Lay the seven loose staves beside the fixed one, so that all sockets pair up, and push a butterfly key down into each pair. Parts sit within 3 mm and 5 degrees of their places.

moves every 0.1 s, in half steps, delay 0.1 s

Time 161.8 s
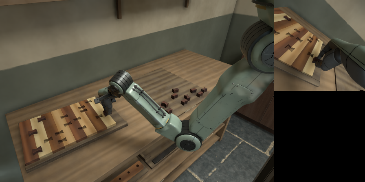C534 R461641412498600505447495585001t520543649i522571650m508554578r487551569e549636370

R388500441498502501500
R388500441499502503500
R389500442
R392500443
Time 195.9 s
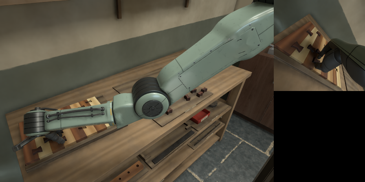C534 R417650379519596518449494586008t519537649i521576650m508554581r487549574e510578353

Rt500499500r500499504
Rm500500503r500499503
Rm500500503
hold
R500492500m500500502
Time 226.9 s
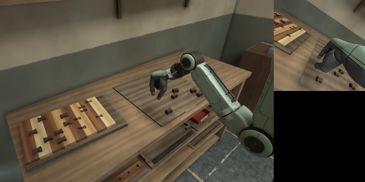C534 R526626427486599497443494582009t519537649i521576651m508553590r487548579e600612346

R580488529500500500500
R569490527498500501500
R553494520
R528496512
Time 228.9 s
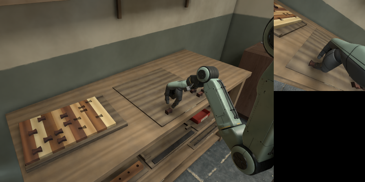C534 R545647434486599496442495582009t519537649i521576651m508553590r487548579e598633343

hold
hold
hold
hold
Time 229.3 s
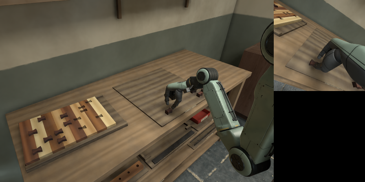C534 R545648434485599496442495582009t519537649i521576651m508553590r487548579e598637344

R499504498
R496514493
R492524491
R494528494
R499526498
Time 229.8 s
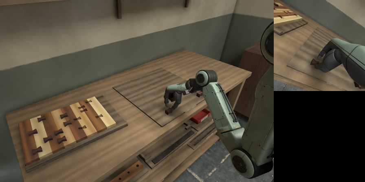C534 R544651433486599496442495582009t519537649i521576651m508553590r487548579e599637342

R500516500
R500508500t500503500i500496500
Rt500506500i501493500
Ri501493500
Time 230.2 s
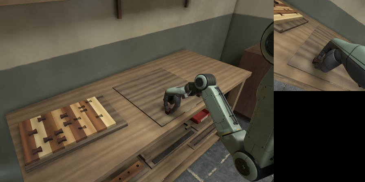C534 R544655433486599496442495582008t519537649i521576651m508553590r487548579e600637340

Rt500505500i501492500
Rt500502499i500496499
R500502500t501505498i501493497m500500498r500500499
R500500500t501507498i501492497m500499496r500500496
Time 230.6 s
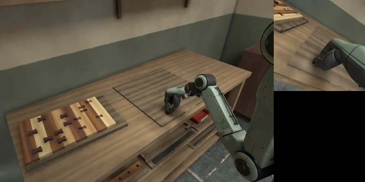C534 R544655433486599496442495582001t519541649i521570652m508553590r487548579e600636340

R500486500t501509498
R497470499m500500496r500500496
R495450499t501508498m500500496r500500497
R486436499m500500496r500500497
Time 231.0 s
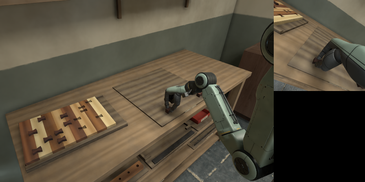C534 R544652433485599496443495582000t519542649i521569651m508552586r487549575e599637341

R455450494m500500496r500501497
R424476489
R408488485499502498500m500500497r500501497
R399494483m500501497r500501498
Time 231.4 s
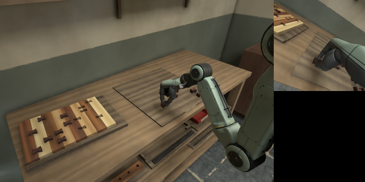C534 R534642432486599497443495582000t519542649i521569651m508552581r487549572e596637350

R395498483499502503500
R386500484499502503500
R378500482
R372500480501502502500
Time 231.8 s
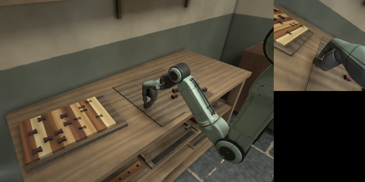C534 R510641428486599496444496583001t519542649i521569651m508553578r487550570e588637359

R372500480501504502500
R372500480
R373500482499502503500
R373500482
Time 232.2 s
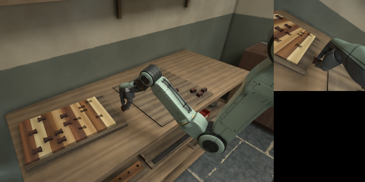C534 R482641423487599497446495584001t519542649i521569651m508553578r487550570e571634366

R373500482501502502500
R373500482501502502500
R375500481501502502500
R378500482501502502500
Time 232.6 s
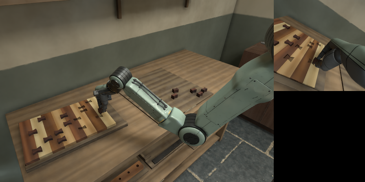C534 R453641419487599497447496585001t519542649i521569651m508553578r487550570e551626369

R383500483499502503500
R415508490499502503500
R457518498
R482522501
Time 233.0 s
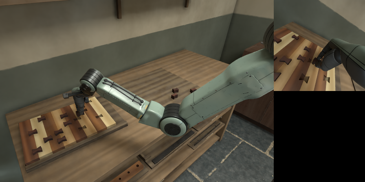C534 R429642414487599497449496586001t519542649i521569651m508553578r487550570e534615370

R489518502
R494512501t501505498i501494498
R496508500t501504499i501495499m500500502r500500501
Rr500500502
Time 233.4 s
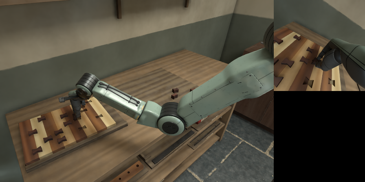C534 R425645414486599497449495586001t519542649i521569651m508553578r487550570e532614370

Rt501505499m500499503
R501500502r500499502
hold
hold
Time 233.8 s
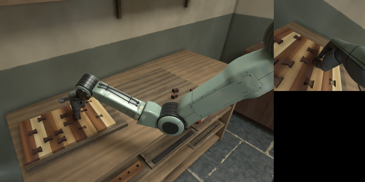C534 R425646414486599497449495586001t520541649i522569651m508553581r487550572e532614370

hold
hold
R500502500505502501500
R499504498508504502500
R499506498505504501500
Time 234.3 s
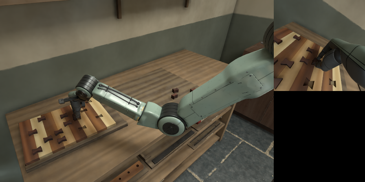C534 R425646414485599499450493586001t520541649i522569651m508552581r487549572e533614369

R500506500
R501506502
R500508500
R500508500
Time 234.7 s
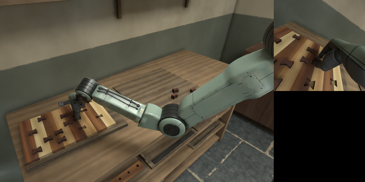C534 R425648414484599501451491587001t520541649i522569651m508552581r487549572e533615368

R500508500
hold
hold
hold
